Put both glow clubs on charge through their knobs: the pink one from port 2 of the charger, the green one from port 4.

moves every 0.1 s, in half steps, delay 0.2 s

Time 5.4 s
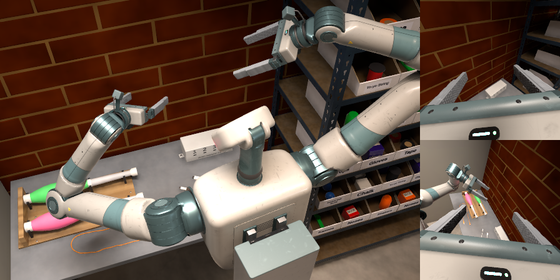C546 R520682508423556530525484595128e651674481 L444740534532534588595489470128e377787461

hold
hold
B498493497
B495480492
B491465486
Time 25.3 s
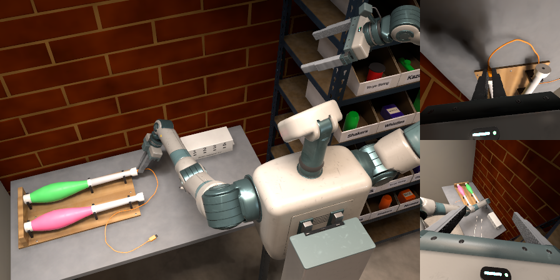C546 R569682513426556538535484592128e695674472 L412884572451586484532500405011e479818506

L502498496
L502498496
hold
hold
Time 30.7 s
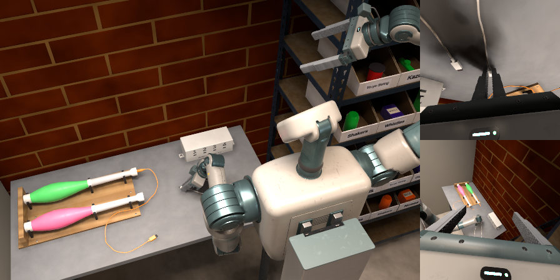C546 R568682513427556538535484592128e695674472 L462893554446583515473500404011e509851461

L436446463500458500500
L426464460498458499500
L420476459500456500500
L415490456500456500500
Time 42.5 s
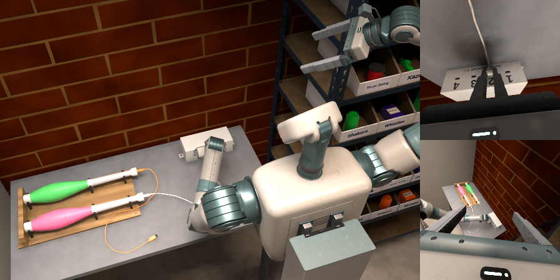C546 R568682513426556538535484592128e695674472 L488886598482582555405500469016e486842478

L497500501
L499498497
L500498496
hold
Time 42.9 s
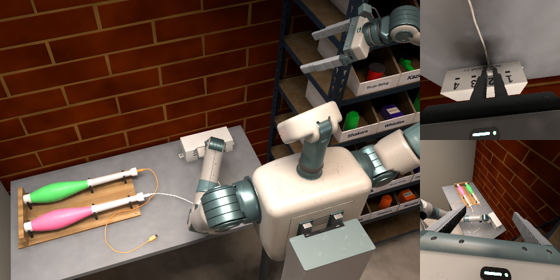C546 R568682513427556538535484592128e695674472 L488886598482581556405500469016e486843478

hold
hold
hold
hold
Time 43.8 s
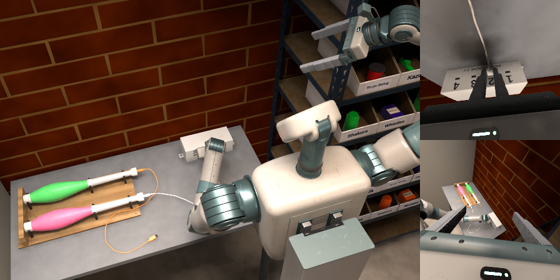C546 R568682513427556538535484592128e695674472 L488886598482580557405500469033e486843477

hold
hold
L502476488
L501456473498502499500
L478444447490506501500
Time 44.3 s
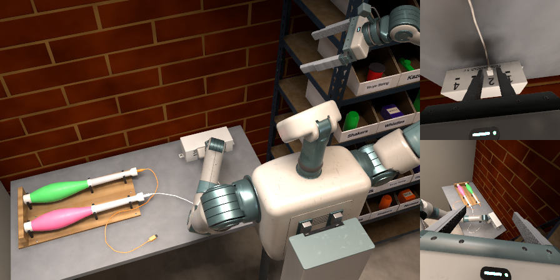C546 R568682513427556538535484592128e695674472 L488886598482581556405500469036e486843477

L450448425481510501500
L421464410474516502500
L410480401469522499500e401484469
L407494395468528496500
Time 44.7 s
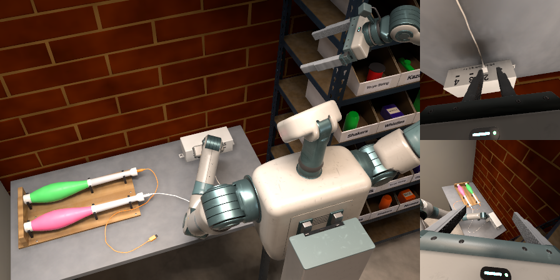C546 R568682513426556538535484592128e695674472 L484878590483584552404498473036e482844474

L408498393471530495500
L412504389473532492500
L416504386475536491500
L420506384479538489500
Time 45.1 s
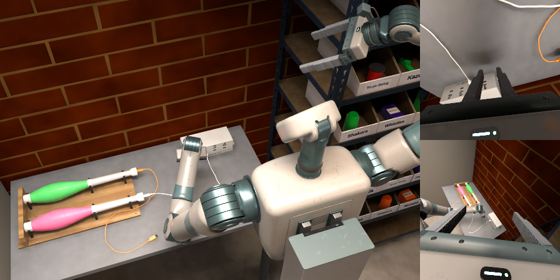C546 R568682513427556538535484592128e695674472 L467877570493592538400496491036e462841464

L423506381483540486500
L429506380488542484500
L434504378493542483500
L440502379500542484500
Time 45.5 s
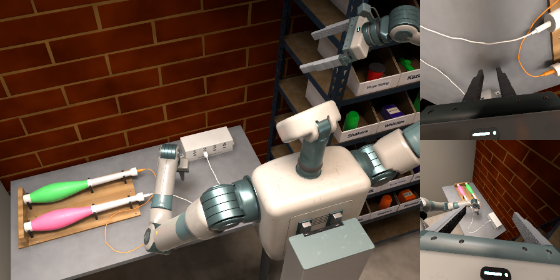C546 R568682513426556538535484592128e695674472 L456878554505596529401502511036e450838455

L445500379502542483500
L449500379507544483500
L454498380510544485500e454460380
L459498382517542486500e464460378
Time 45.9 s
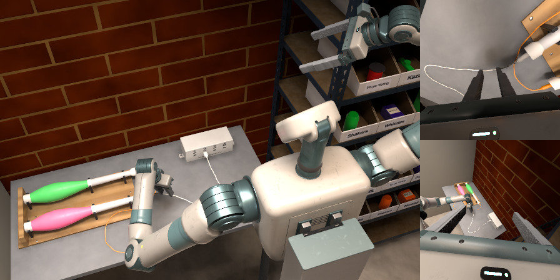C546 R567682513427556538535484592128e695674472 L445879533521595525407511535036e437832436

L462500384520540488500e473460378
L466502386523540492500e481458380
L468504387524540493500e490460383
L473510390527538496500
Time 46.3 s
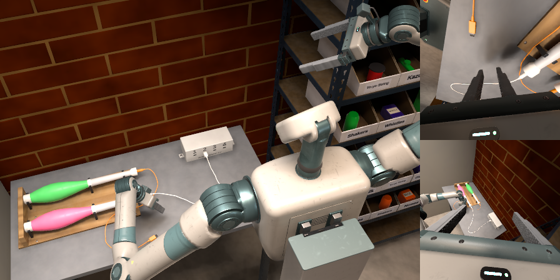C546 R567682513427556538535484592128e695674472 L438880514534590527419514558036e430825415

L476520396527536496500
L482536415523528499500
L488548439518520501500
L494548465511512501500
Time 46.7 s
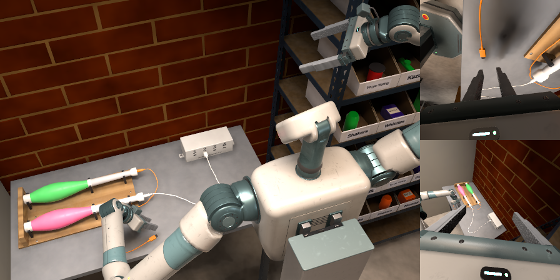C546 R567682513427556538535484592128e695674472 L433882496543584532434505575036e429819395

L500538484
L501522494
hold
hold
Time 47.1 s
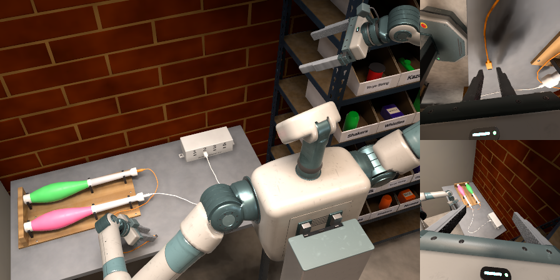C546 R567682513427556538535484592128e695674472 L432889490546582534440500580036e433820389

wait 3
L503498499
L504498500
hold
hold
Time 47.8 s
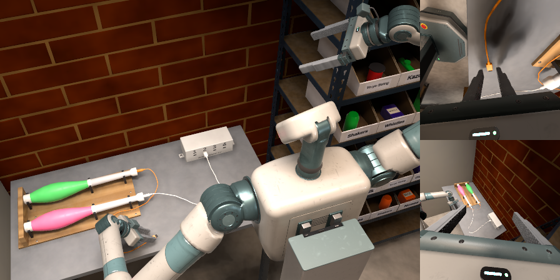C546 R567682513427556538535484592128e695674472 L432890490545583534440500580036e433820390

hold
L503508499500500500491
L504518500
L504524500
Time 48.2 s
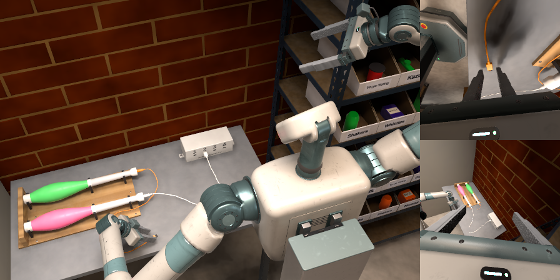C546 R567682513427556538535484592128e695674472 L432890490545583534440500580036e433820390

L504524502
L502518501
hold
hold
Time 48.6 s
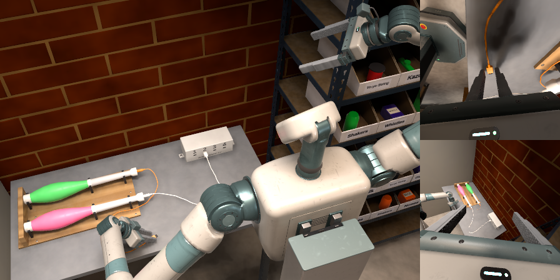C546 R567682513427556538535484592128e695674472 L433894490545583533440501580027e434822391

hold
L501500498502500501473
hold
hold
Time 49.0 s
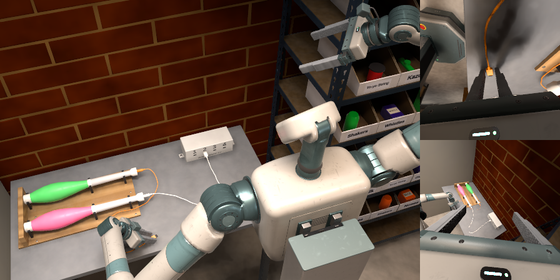C546 R567682513427556538535484592128e695674472 L433895490545583534440500580027e434822391

L504500497
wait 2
L506482501498498499500
L511462508498494499500
L530436532500484500500
L554424556500472500500e514510496
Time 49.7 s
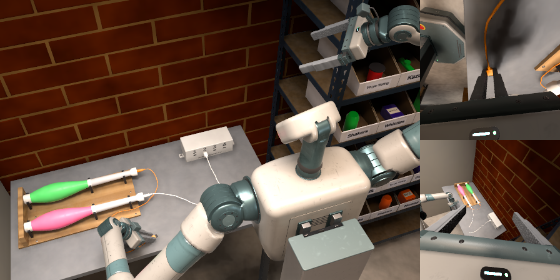C546 R567682513427556538535484592128e695674472 L433895490545582534440500580016e435822391

L575428577500464500500e528530511
L585440591500460500500e538548530
L592454600500460500500e547562548
L593466605503460499500
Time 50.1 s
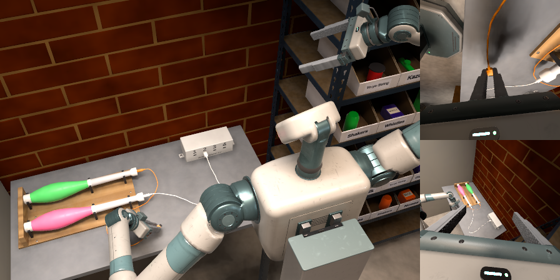C546 R567682513427556538535484592128e695674472 L440884498540583539430500571016e436823390

L595474606503460499500
L594480608503462499500
L592486607500462500500e585576600
L592490607500464500500e597574607
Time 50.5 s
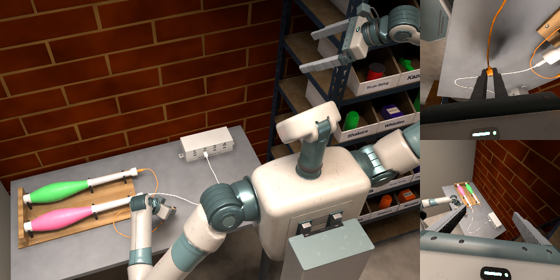C546 R567682513427556538535484592128e695674472 L455878515530583547415500553016e444834400

L592494607500464500500
L592496607500464500500
L592498607500464500500
L590500608502464501500
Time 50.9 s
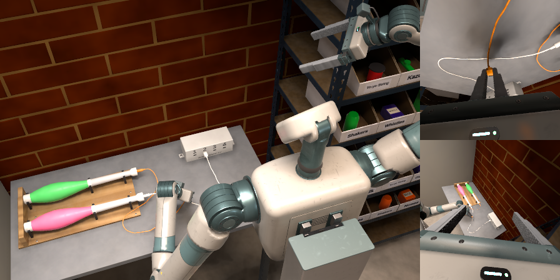C546 R568682513427556538535484592128e695674472 L471877534519583553406500534016e459846417

L588504607502466501500
L587506608502466501500
L584508609500466500500
L584510609500466500500
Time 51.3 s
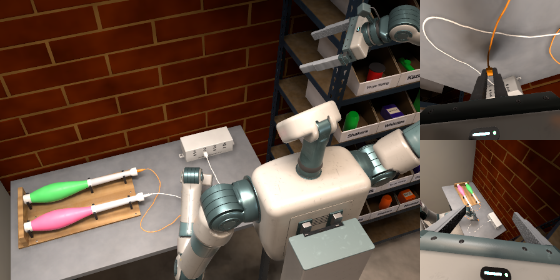C546 R568682513427556538535484592128e695674472 L486878552508583555401500513016e478853436

L582512610499466502500
L579516611501466503500
L575518613502466501500e590466608
L569522612502468501500e548458610
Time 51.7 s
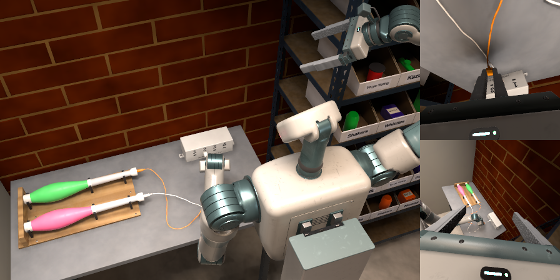C546 R568682513427556538535484592128e695674472 L502880574495583555400500491016e502852459

L553524604502472501500e516454604
L534524589500480500500
L515522565501488498500
L504516543
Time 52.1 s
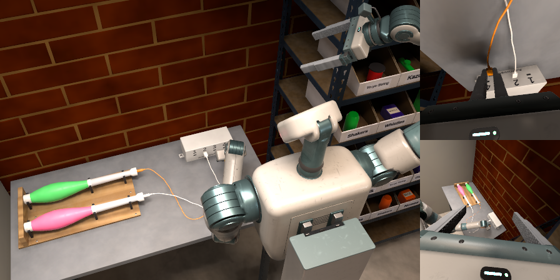C546 R568682513427556538535484592128e695674472 L512883591485583554403499474016e509847472

L498510521
hold
hold
hold
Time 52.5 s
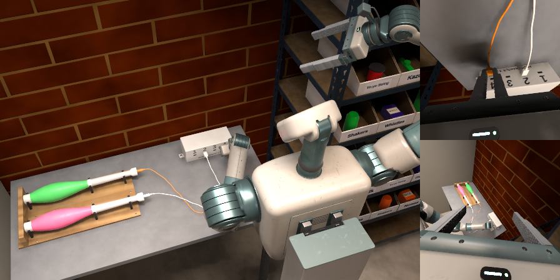C546 R568682513427556538535484592128e695674472 L514887600483583553405500469016e510842481

L498500499
hold
hold
L493496505
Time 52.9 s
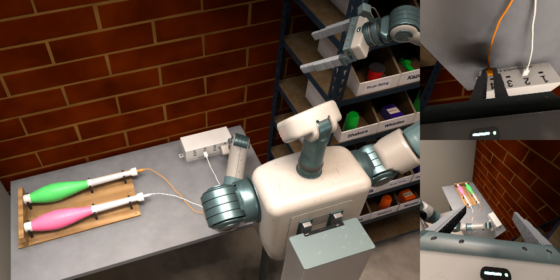C546 R568682513427556538535484592128e695674472 L514887600483583553405500469016e510842481

L489494512501502498500
L488494514
L491496513
L493498512
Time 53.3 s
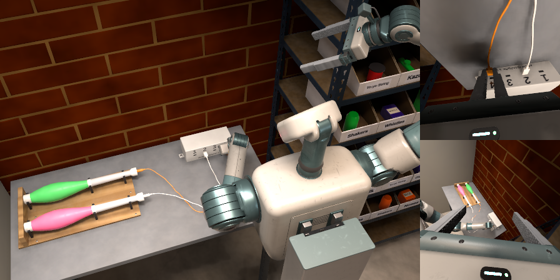C546 R568682513426556538535484592128e695674472 L513887602484583553405500470016e509841483

L492498514
L493498517
L492498519
L490498522
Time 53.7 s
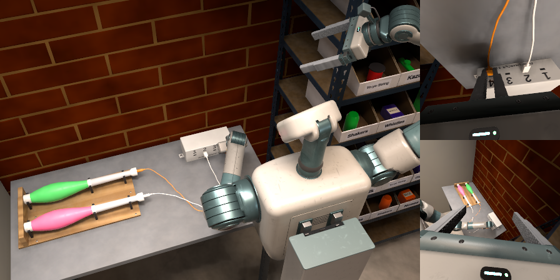C546 R568682513427556538535484592128e695674472 L512887604484583553405501470016e509840485

L489498524
L490498522
hold
L495498509
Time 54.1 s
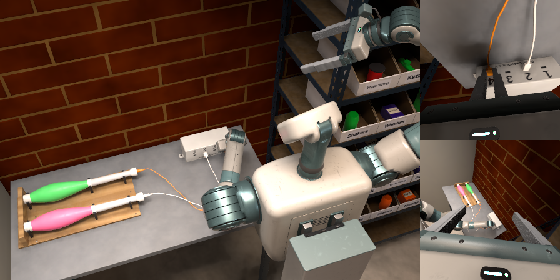C546 R568682512427556538535484592128e695674472 L511886606484584552405501470016e508838488

L496498503
L498498499
L500498496
L500498496
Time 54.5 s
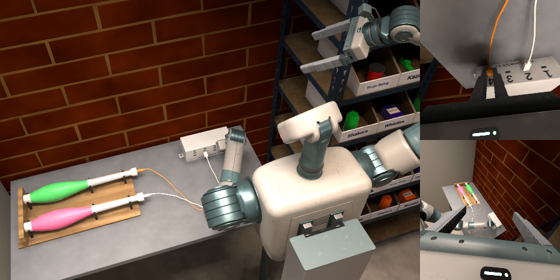C546 R568682513427556538535484592128e695674472 L511887606484584553405501470016e508838488

L500498496
L500498496502502501500
hold
hold
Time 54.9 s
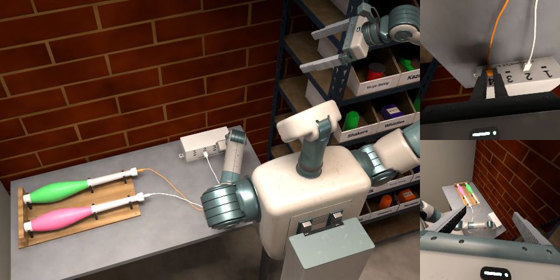C546 R568682513427556538535484592128e695674472 L511887606484583554405501470016e508839486

L500498496500500500520
hold
hold
hold
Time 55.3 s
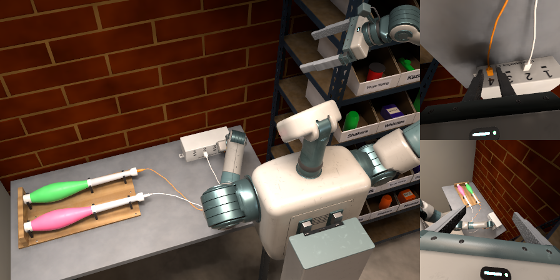C546 R568682513427556538535484592128e695674472 L512887606484583554404500470036e508839486

hold
hold
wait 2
L495498497
hold
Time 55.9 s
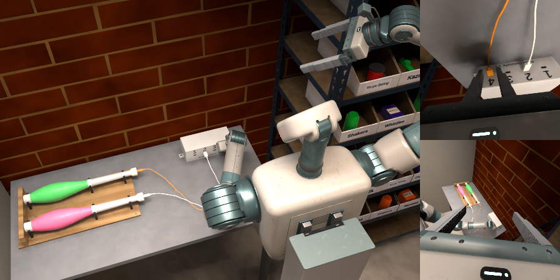C546 R568682513427556538535484592128e695674472 L512887606484583554404500470036e509839486

hold
hold
hold
L502476483
L505454466
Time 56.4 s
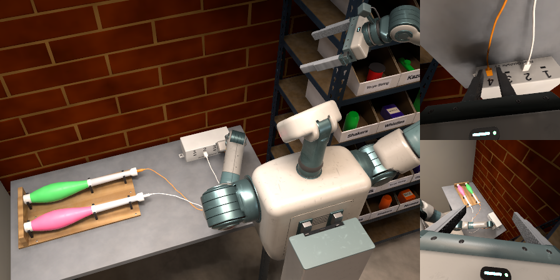C546 R568682513427556538535484592128e695674472 L511887606484583554404500470036e508840486

L506432438
L507420415
L507420395e495536438
L504424384e493536433
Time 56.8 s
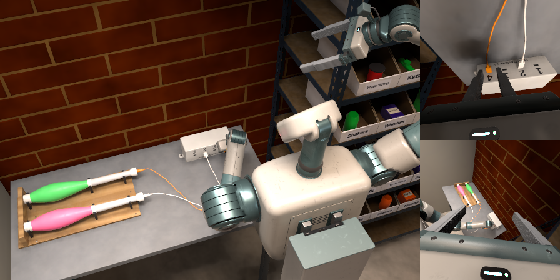C546 R568682513426556538535484592128e695674472 L512879600484583554404500471036e508842482

L501434376
L500440373
L501448368
L499452368
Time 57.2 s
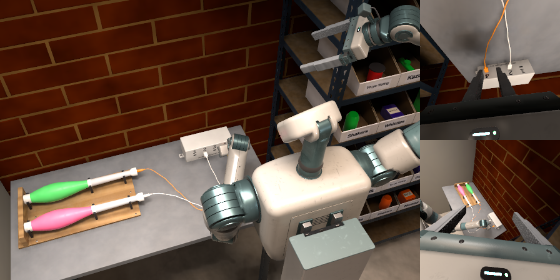C546 R568682513426556538535484592128e695674472 L513867581484582555404501471036e508848471

L498456365
L497460367
L496470384
L495478409
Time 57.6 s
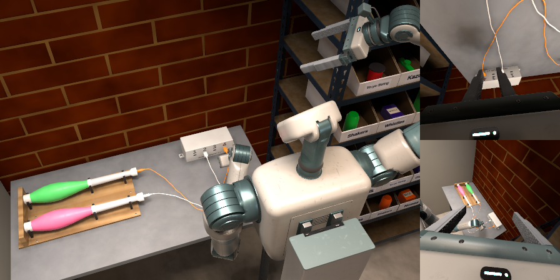C546 R568682513426556538535484592128e695674472 L513859559484582555404501471036e508853457

L496486444
L497494471
hold
hold
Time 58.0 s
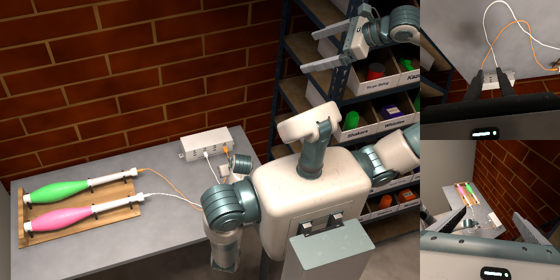C546 R568682513426556538535484592128e695674472 L513855545484582554404501471036e508855447

hold
hold
hold
hold
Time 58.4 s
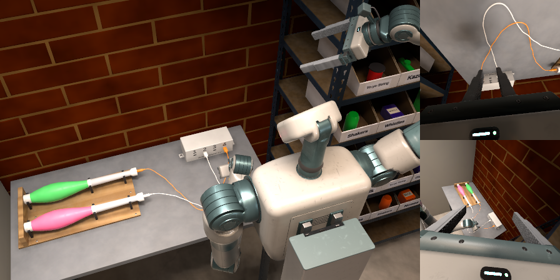C546 R568682513426556538535484592128e695674472 L513855544484583554404500470036e508856446

hold
hold
L499498497
hold
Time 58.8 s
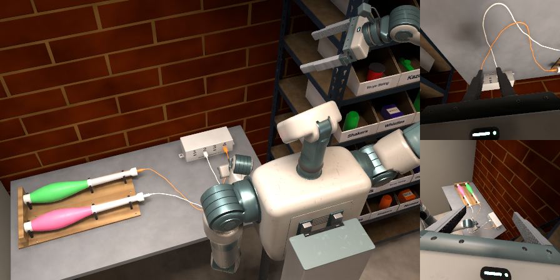C546 R568682513427556538535484592128e695674472 L513855544484583554404500470036e508856446

hold
hold
hold
hold
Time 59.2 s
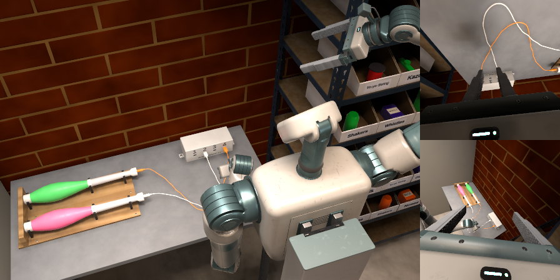C546 R568682513427556538535484592128e695674472 L513855544484583554404500470036e508856446

done
